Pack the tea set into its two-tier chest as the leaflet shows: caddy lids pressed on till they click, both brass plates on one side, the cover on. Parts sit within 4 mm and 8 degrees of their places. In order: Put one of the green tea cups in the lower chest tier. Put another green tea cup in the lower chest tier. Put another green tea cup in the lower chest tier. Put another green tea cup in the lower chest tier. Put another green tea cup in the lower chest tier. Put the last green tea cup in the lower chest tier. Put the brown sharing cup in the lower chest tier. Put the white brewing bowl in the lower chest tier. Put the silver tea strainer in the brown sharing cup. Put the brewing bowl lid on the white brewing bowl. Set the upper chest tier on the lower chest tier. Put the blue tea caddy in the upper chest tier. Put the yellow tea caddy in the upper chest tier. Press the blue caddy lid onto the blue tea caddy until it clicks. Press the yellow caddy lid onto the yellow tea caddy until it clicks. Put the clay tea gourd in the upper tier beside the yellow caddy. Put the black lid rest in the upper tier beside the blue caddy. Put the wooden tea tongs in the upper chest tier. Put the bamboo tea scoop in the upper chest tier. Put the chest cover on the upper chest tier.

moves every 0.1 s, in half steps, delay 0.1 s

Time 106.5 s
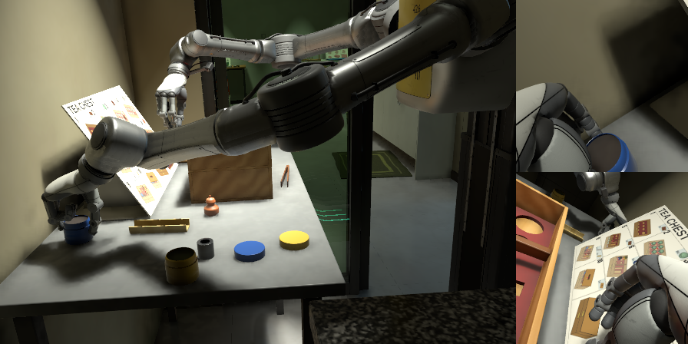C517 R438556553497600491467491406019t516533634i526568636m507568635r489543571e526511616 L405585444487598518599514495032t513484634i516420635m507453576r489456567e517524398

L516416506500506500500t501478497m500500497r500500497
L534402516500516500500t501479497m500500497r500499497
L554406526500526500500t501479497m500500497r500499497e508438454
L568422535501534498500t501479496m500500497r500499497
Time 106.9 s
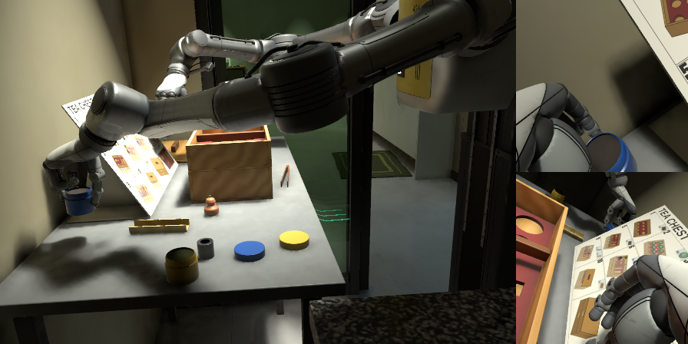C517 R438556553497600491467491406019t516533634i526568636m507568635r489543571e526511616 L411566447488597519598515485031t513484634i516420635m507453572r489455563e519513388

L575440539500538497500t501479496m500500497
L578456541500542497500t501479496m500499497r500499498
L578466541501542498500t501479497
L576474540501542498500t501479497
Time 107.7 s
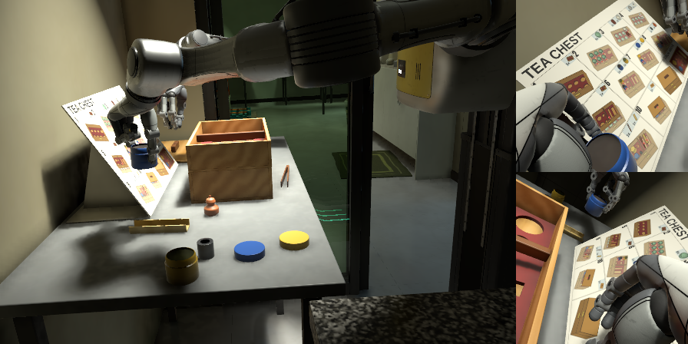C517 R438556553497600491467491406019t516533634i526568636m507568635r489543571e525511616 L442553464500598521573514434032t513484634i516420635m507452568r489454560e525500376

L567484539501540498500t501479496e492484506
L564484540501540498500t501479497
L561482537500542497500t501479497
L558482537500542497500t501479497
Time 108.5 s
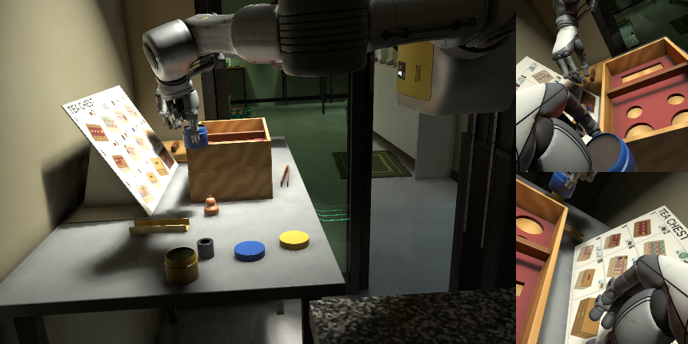C517 R438556553497600492467491406019t516533634i526568636m507568635r489543571e525512616 L465547478512598518527514405032t513484634i516420635m507452568r489454560e523499379

L548484534500540497500t501479497
L543484532498542499500t501479497e474500539
L541484533500542500500t501479496
L538484533501540498500t501479496
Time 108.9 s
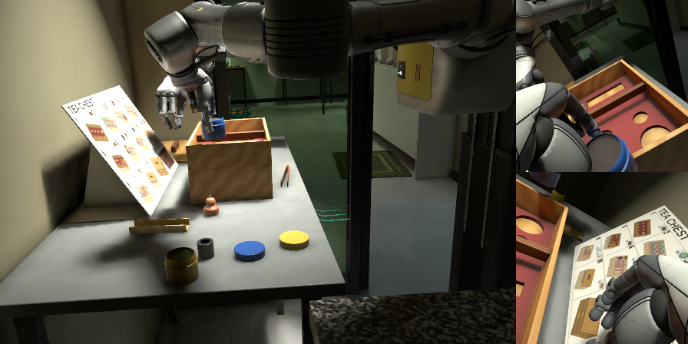C517 R438556553497600492467491406019t516533634i526568636m507568635r489543571e525511616 L475544486517598513495514401032t513484634i516420635m507452568r489454560e517499387

L536486532501540498500t501478496
L535486530498542499500t501479497
L533486529498540499500t501479497
L533488529500540500500t501479496
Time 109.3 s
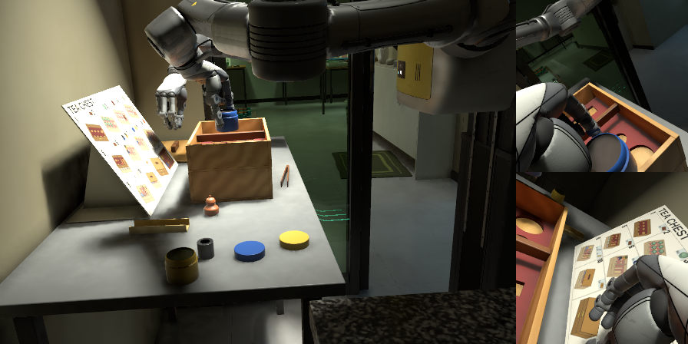C517 R438556553497600492467491406019t516533634i526568636m507568635r489543571e525512616 L482541492521598507466514407032t513484634i516420635m507452568r489454560e512500396

L532494528500540500500t502479496e474500560
L529500528500540500500t502479496e476498561
L527510526498540499500t501479497
L524528524498538499500t501479497
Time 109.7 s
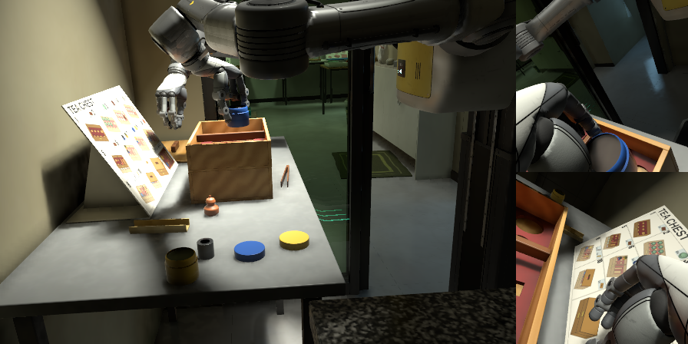C517 R438556553497600492467491406019t516533634i526568636m507568635r489543571e526511616 L488541497522598502444514419032t513484634i516420635m507452568r489454560e509500405

L521548521500532500500t501479497
L517562514500524500500t502478496
L510560506500514500500t502478496
L507544501t502479496
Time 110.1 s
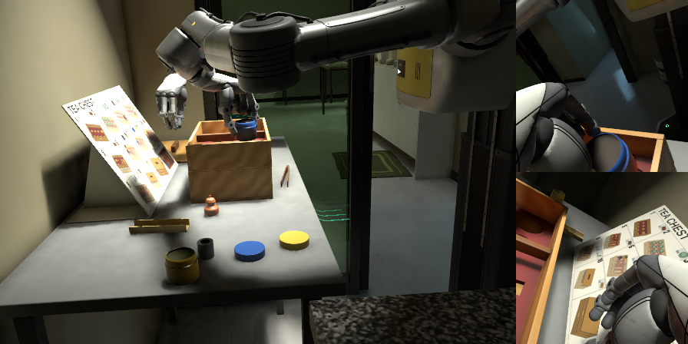C517 R438556553497600491467491406019t516533634i526568636m507568635r489543571e526511616 L491552501522597496428514432032t513484634i516420635m507452568r489454560e506506415

L504520498t502479496
Lt502479496
Lt502479497
Lt502479497
L501508498t502479497
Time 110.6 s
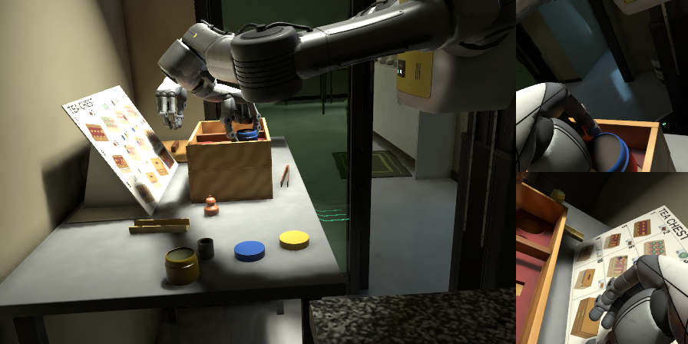C517 R438556553497600491467491406019t516533634i526568636m507568635r489543571e526511616 L492556501522597496427514433032t513484634i516420635m507452568r489454560e507509416

L503526497t502479496e502510504
L503536497t502479496
L503532497t502479496
L501520498t502479497
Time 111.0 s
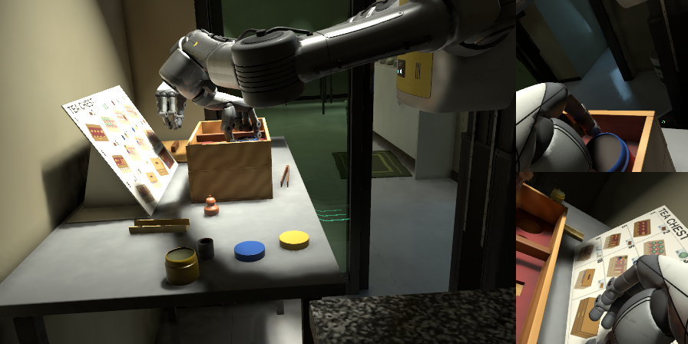C517 R438556553497600491467491406019t516533634i526568636m507568635r489543571e526511616 L492563501522597496427514433032t513484634i516420635m507452568r489454560e507512417

L501508498t502479497
Lt502479497
Lt502479496
Lt502479496
Lt502479496
L503498497t502479497
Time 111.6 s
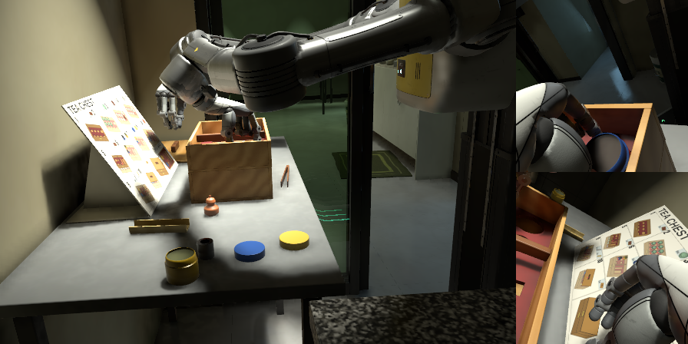C517 R438556553497600491467491406019t516533634i526568636m507568635r489543571e526511616 L491564501522597496427514433032t513484634i516420635m507452568r489454560e507513417

L501498496t502479497
Lt502479497
Lt502479496
Lt502479496
Lt502479497
Lt501484498i501515497
Lt500495499i500505499
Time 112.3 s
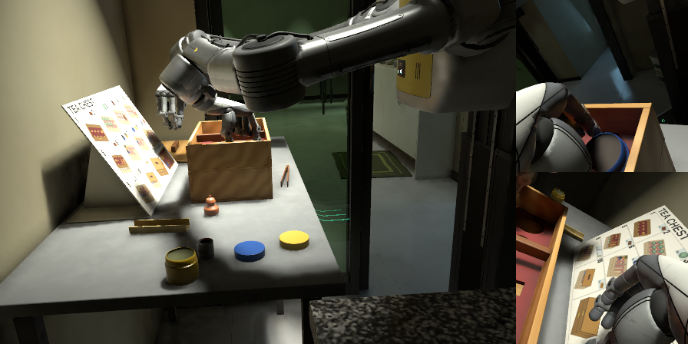C517 R438556553497600491467491406019t516533634i526568636m507568635r489543571e526511616 L491564501522597496427514433032t513484634i516420635m507452568r489454560e507513417

L503500497t500501500i500499500
hold
Lt500501500i501500500
Lt500501500i501500500
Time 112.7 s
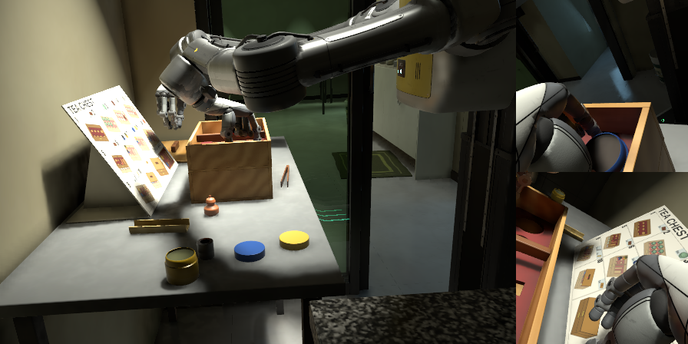C517 R438556553497600491467491406019t516533634i526568636m507568635r489543571e526511616 L491564501522597496427514433035t513485634i516417635m507452568r489454560e507513417

Lt499503500i500498500
Lt499505500i500493500m500501504r500501503
L503494500t500503500i500493500m500502507r500501506
L503474500t500500499i500496500m500502508r500501506
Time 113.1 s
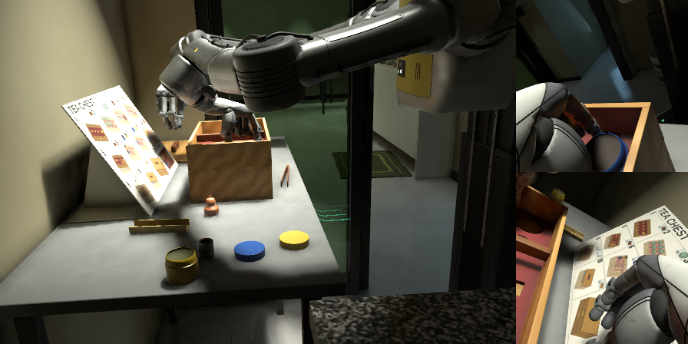C517 R438556553497600491467491406019t516533634i526568636m507568635r489543571e526511616 L491564501522597496427514433038t512488634i516415635m507452569r489454561e507513417

L503448497t500498500m500500507r500501506
L501430490502496501500m500499505r500501505
L499424480500492503500t500502500i500498500r500501504e501458472
L493440462502482507500i500497500m500500502e509460447
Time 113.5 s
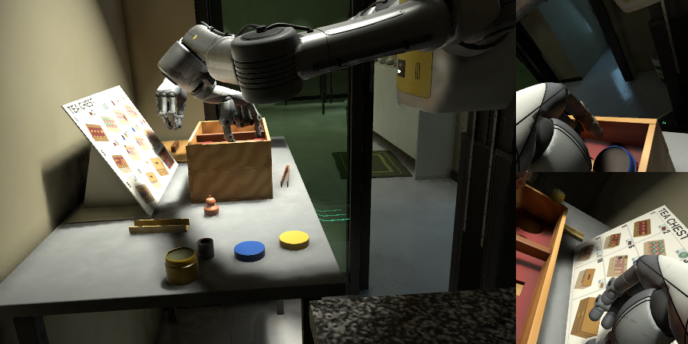C517 R438556553497600491467491406019t516533634i526568636m507568635r489543571e526511616 L491553500521598497428514432040t512488634i516411635m507453579r489456569e507506413

L491464447503472508500
L488486434503466508500t500501500i500499500r500500501
L488498429502464510500
L487506430501462511500
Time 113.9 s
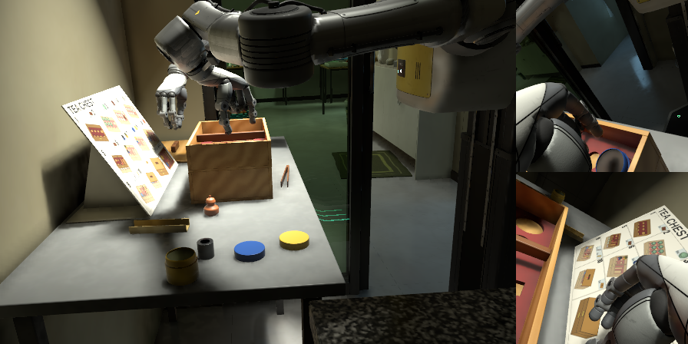C517 R438556553497600491467491406019t516533634i526568636m507568635r489543571e525511616 L489547491516599501440511420043t512490634i516408635m507453580r489456571e511503400

L487510430501462511500
L487514430501464511500
L487518430498464511500e549494431
L487518433497462513500e550490437
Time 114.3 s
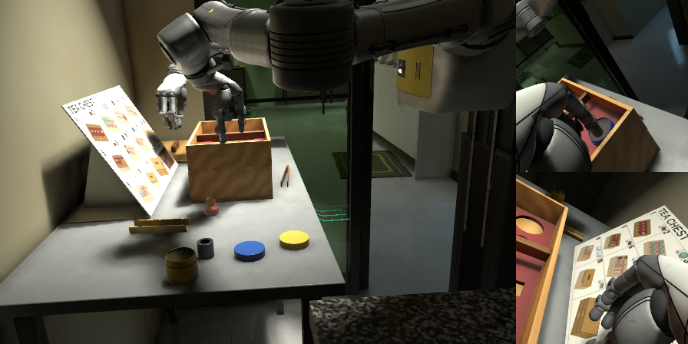C517 R438556553497600491467491406019t516533634i526568636m507568635r489543571e526511616 L485549476507600505464507407044t512490634i516408635m507453580r489456571e521503382

L487516433497462513500e550492443
L487516433498464511500e552494447
L487516433495464512500e551492451
L487518433495464512500e549492455
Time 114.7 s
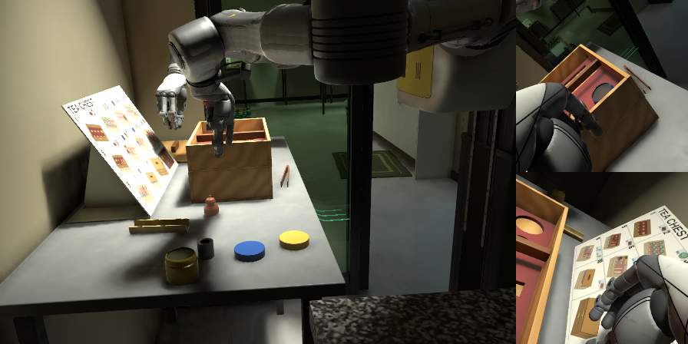C517 R438556553497600491467491406019t516533634i526568636m507568635r489543571e526511616 L481553462497600503490503401044t512490634i516408635m507453580r489456571e532500368

L488518434494464510500
L486516434494464510500
L486518434492464509500
L486518434492464509500
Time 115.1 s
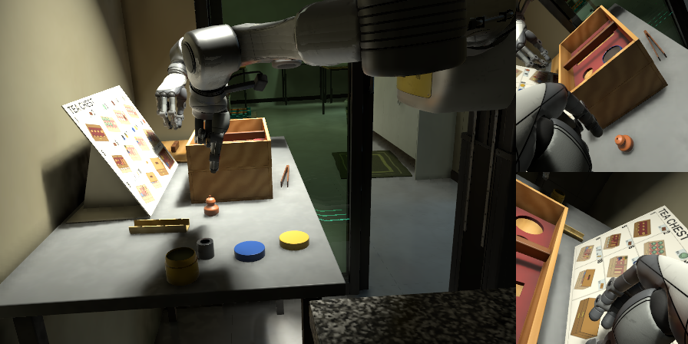C517 R438556553497600491467491406019t516533634i526568636m507568635r489543571e525511616 L477557448490599497517499401044t512490634i516408635m507453580r489456571e543498359

L486518434491464511500
L486516437489464509500
L484518436488464508500
L484518436489464506500
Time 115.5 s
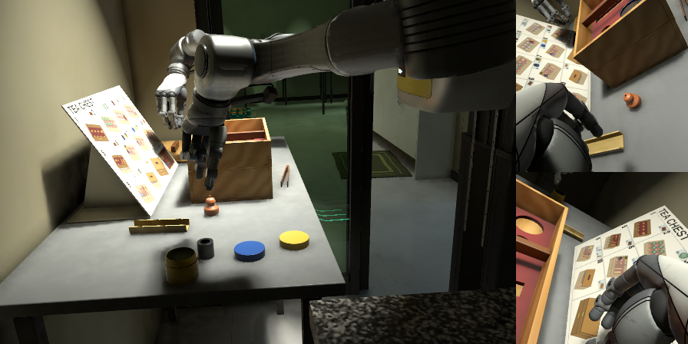C517 R438556553497600492467491406019t516533634i526568636m507568635r489543571e525511616 L473561433486598488542495410044t512490634i516408635m507453580r489456571e551499354

L483518435489464506500
L483518435489464506500
L484520436488464505500
L483520437488466505500
